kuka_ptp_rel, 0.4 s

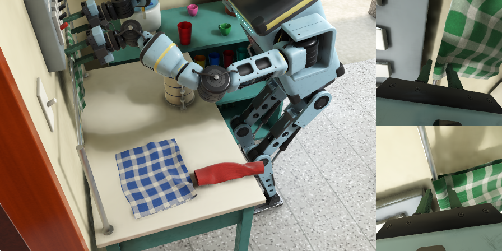R joints 142 16 -116 70 -144 46 1, 805 -110 489, 98 0 -21, -21 1 -98, 36. L joints 110 12 -59 67 11 -60 -36, 808 96 489, 98 1 -21, -21 0 -98, 35. Torso joints 389. Base. Camera 726 1186 1145, -19 -70 -69, -96 29 -3

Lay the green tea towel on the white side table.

R: PTP_REL {A1 0.01, A2 0.14, A3 -0.01, A4 0.12, A5 -0.04, A6 -0.06, A7 -0.02}
R: GRIP(29.4)
L: PTP_REL {A1 -0.11, A2 0.13, A3 0.00, A4 0.16, A5 -0.04, A6 0.05, A7 0.01}
L: GRIP(28.5)
